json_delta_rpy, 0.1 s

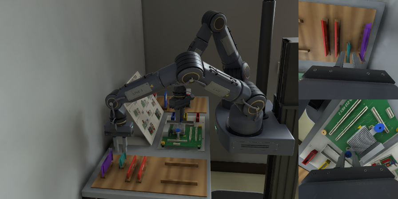R 359 -10 67, -1 0 -100, 64 77 0, 20. L 578 345 83, 0 -1 -100, 100 -2 0, 24. Base. Camera 257 1326 679, 18 -92 -35, -98 -17 -5

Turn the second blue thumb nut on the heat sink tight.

{"right": {"rotation": {"roll": 0.0, "pitch": 0.0, "yaw": -9.1}, "grip": 0.13}}
